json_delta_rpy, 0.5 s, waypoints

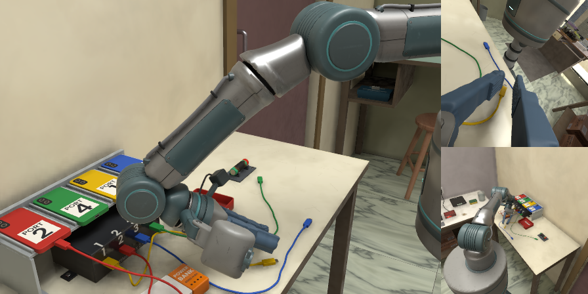R 297 428 55, -52 -69 -51, -85 50 18, 20. Camera -64 947 526, 61 -67 -41, -74 -67 -1

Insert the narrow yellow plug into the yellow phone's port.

{"arm": {"position": {"x": -1.9, "y": -4.3, "z": -38.0}, "rotation": {"roll": 0.0, "pitch": -0.1, "yaw": -4.8}}}
